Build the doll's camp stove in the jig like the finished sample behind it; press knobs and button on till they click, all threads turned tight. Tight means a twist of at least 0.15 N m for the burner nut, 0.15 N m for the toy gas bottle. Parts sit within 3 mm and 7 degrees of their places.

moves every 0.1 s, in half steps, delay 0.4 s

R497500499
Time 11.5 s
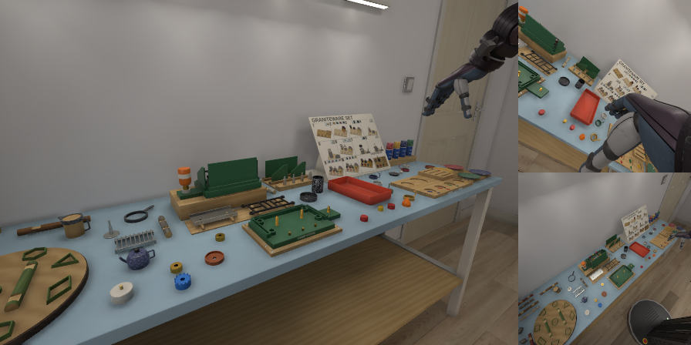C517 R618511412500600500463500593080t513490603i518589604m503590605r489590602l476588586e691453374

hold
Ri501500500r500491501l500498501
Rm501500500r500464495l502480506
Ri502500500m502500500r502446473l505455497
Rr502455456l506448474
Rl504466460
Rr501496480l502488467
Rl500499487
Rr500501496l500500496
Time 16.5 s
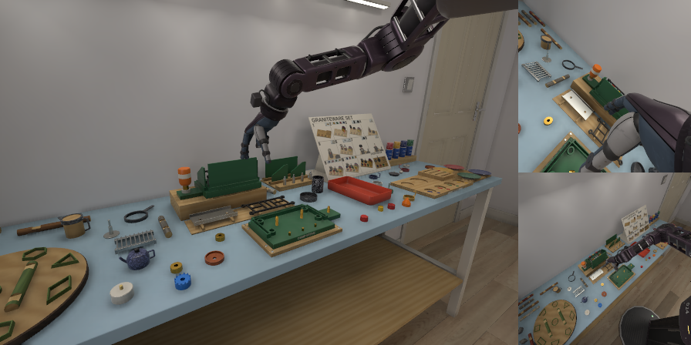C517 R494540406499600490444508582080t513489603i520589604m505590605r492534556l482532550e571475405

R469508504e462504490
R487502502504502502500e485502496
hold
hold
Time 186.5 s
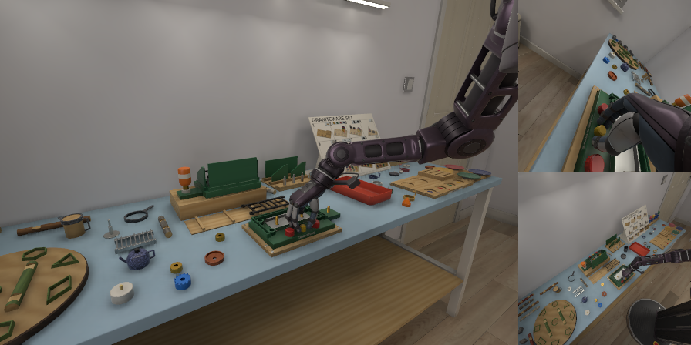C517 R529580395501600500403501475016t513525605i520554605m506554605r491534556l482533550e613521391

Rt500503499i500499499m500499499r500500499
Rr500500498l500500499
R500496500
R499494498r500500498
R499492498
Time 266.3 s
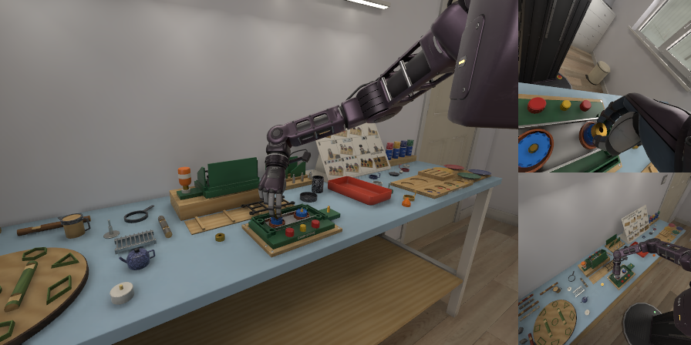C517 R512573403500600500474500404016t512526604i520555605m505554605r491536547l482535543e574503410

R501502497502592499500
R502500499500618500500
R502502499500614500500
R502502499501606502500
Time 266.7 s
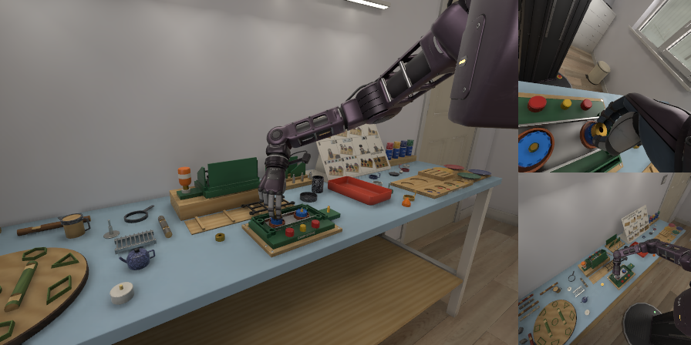C517 R512574403500600500467500406016t512525604i520555605m505553605r491536547l482535543e575504410

R502502496499596503500
R501502494499590503500e545516484
R498502494498594501500e547558458
R498502494498608501500
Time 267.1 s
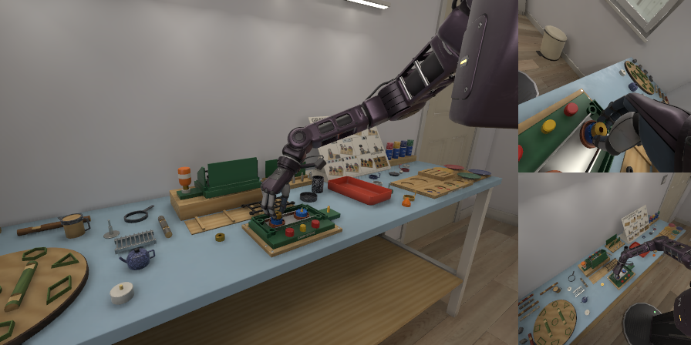C517 R512574403501600501417502444016t512525604i520555605m505553605r491536547l482535543e587502411

R499502496500622500500
R499502498501632502500
R499500498501610502500t503511497i499495499m500495498e480578439
R499500498501566502500t501500500i500500501m500499500
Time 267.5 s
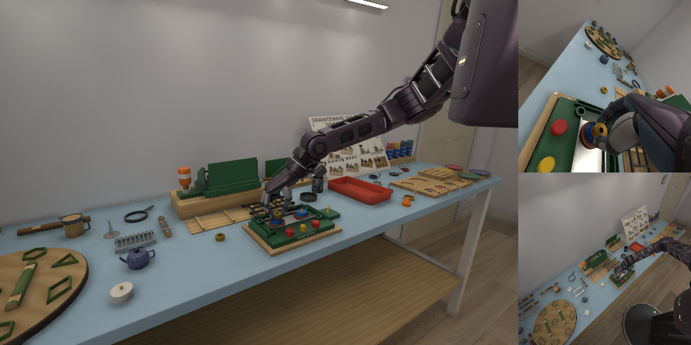C517 R512574403501600500400501500016t511525604i520554604m504553605r491536547l482535543e596504409

Rt500498500i500502500m500502500
Rt500496500i500504500m500504500
Rt500496500i500504500m500504500
Ri500503500
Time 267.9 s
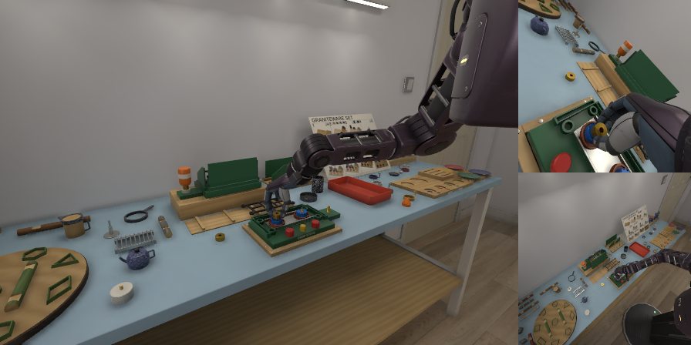C517 R512573403500600499428500570017t511524604i520555605m504554605r491536547l482535543e596522395

Rt501497500i500501500m500502500r500499502l500500501
Rr500498505l500499503
R499500498500474500500t502499500m501501500r500500504
R499500498500430500500i500501500m501501500r500500503l501498504
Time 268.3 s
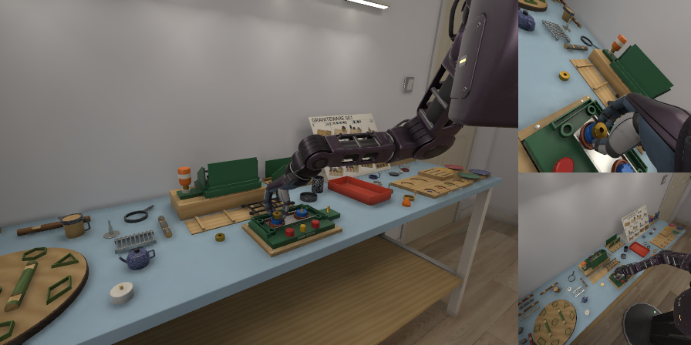C517 R512574403500600500430500571025t511520604i520559605m504558605r491536547l482535543e596523395

R500500500500392500500r500500502l500500503
R500500500500378500500
R498498501500384500500r500500502l500500501e479410565
R498496501500398500500l500500501
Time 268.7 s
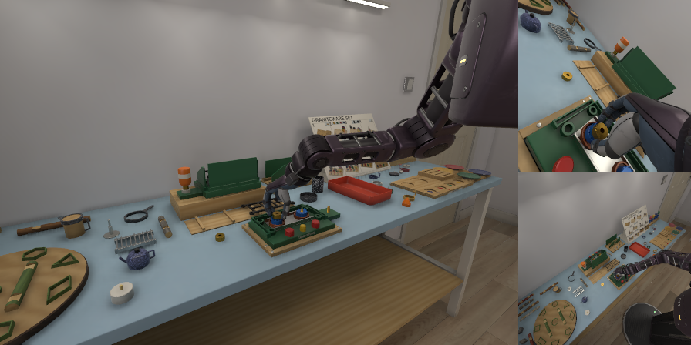C517 R512574402500600500423500564028t512519604i520559605m505559605r491534551l482534546e596522395

R499496503500408500500r500500502
R499498503498410501500
R498498501498402501500
R498496497498390501500t500505500i500496500m500496500r500500501l501499501
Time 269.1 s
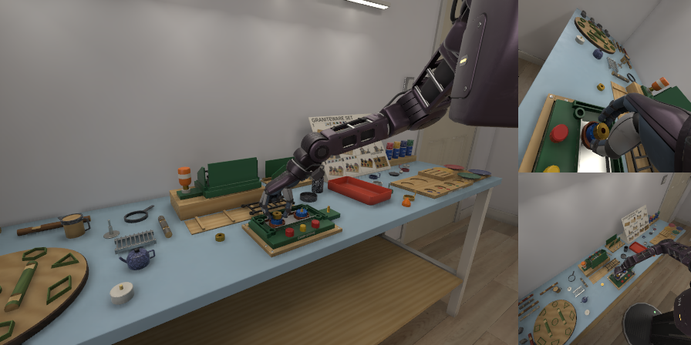C517 R512574402501600500400501496028t513519604i520560605m505560605r492534553l482534548e597507407

R497496495498380501500
R497496495498382501500t500505500m500495500
R499498496498418501500t500504500i500496500m500496500
R501498497500458500500t500504499i499499500m500499500
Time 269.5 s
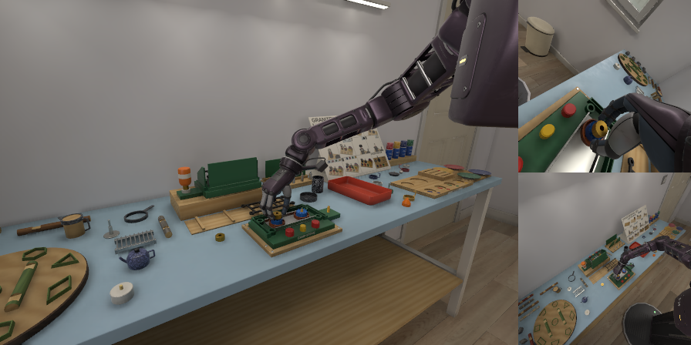C517 R512574403501600501420501440028t513519604i520560605m505560605r492534555l482534549e589502411

Rt501512496i499495499m500496498r500500498l500500498
R502500499502506499500t501520492i498492497m499493496
R501500497502548499500t501520493i499491497m499491496r500500497l501500498
R501500497502590499500t501520493i499490497m499489496l501500498e577486510
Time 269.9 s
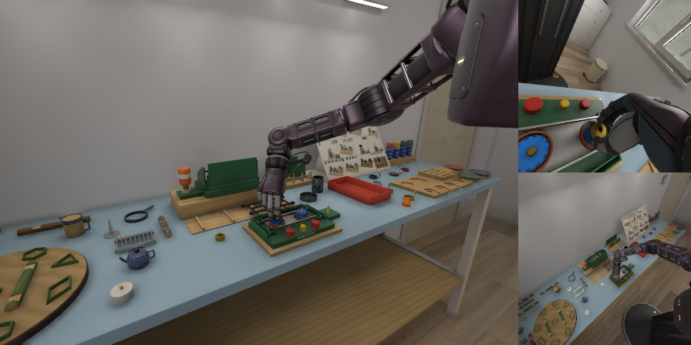C517 R512574403500600499472499404020t513523605i520556605m505555605r492534555l482533550e575505409

R501498497501616502500r500500498
R502500499501616502500m500491497r500500498l500500498
R501500497500608500500r500500498l500500498
R499500496498602501500e554502490
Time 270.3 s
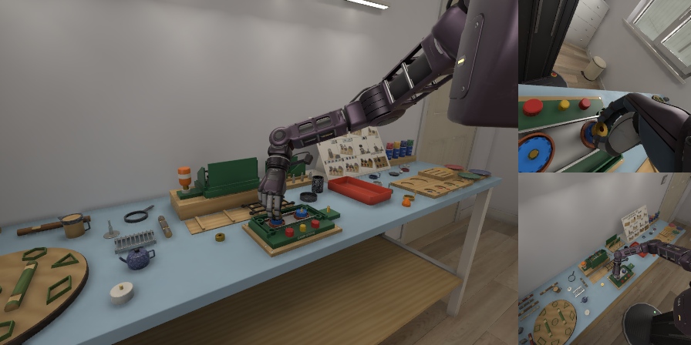C517 R512574403501600500458501409016t513526604i520555605m504554604r492534553l482533548e576505410

R498500494498596501500t503519493i498490497m501491496r500500498l500500498e551534472
R498500494498598501500
R498500497500604500500
R497500499500612500500t505519493i497490497r500501498l500501499
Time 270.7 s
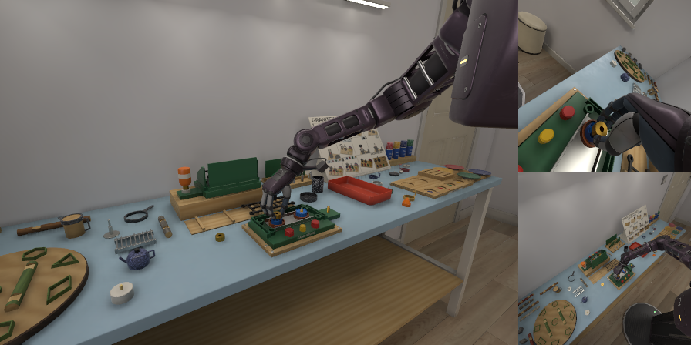C517 R512574403501600501406501467016t511526604i521555605m504554605r492534551l482533545e593501411

R497500499501624502500
R498498501501606502500t502510497i499495499m500495498r500500499
R500498500500564500500t499500500i501500500m500501500r500499501l500499501
Rt499498500i501502500m500502500
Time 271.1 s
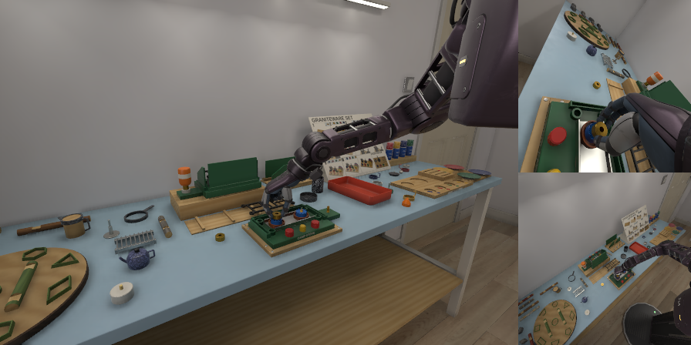C517 R512574403501600500405501531016t511526604i521555605m505554605r492534549l482533544e599513403

Rt500497500i500504500m500505500
Rt500497500i500504500
Ri500502500
Rt500498500m500501500r500500501
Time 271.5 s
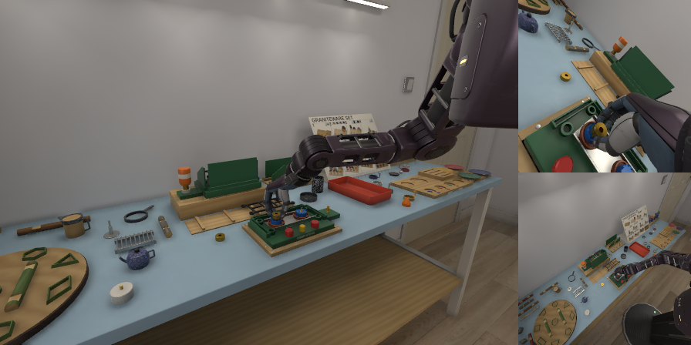C517 R512574403499600500429500571018t511524604i522555605m505555605r492534549l482533544e597523394

Rt501498500i499500500r500500502l500500502
R499502498502474499500r500501504l501500503
R499502498502430499500t502498500i499501500m500501500r500500504l501499503
R499500498500394500500i499501500l500501503
R501498497498380501500l500500503
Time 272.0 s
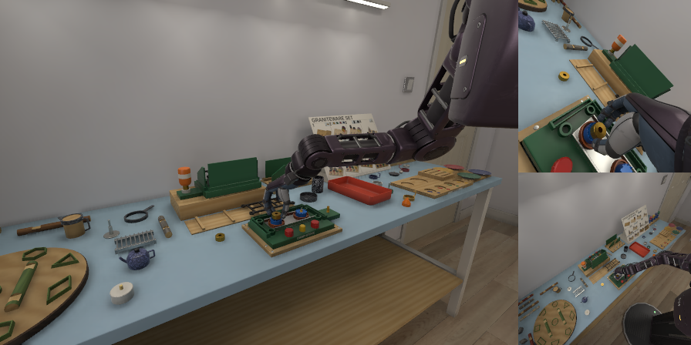C517 R512574403500600500430500571025t511521604i522559605m505559605r492533549l482533544e596523394

R502498499498382501500r500500502
R501498502500396500500
R498498504500404500500
R498498501500406500500
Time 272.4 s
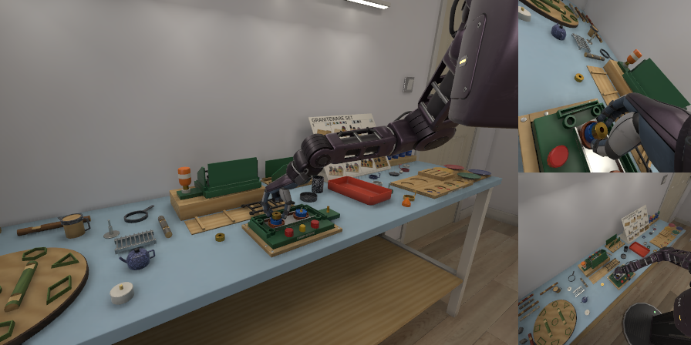C517 R512574403501600500409501542028t512519604i520560605m505560605r492534553l482532548e599516400

R497496499498398501500
R498496497498388501500t500504500i500496500m500496500
R497496495498380501500
R498498494498384501500i500498500
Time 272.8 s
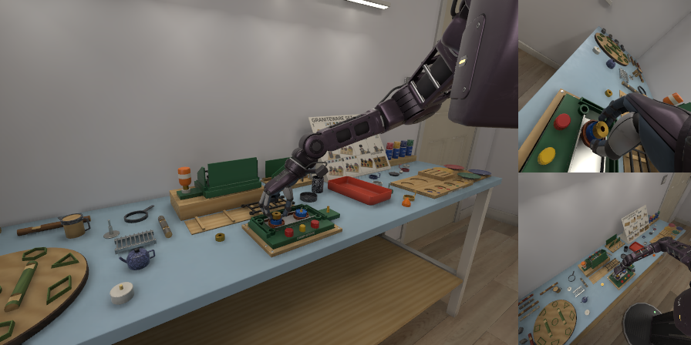C517 R512574403501600501403501474029t513519604i520560605m505560605r492533555l482532550e594503410

R499498496498422501500t500503500i500502500m500501500
Rt500503500
R502498499502492499500t500499500i499500500m501500500
R502500499502510499500t500505499i499496500m500496500r500500499
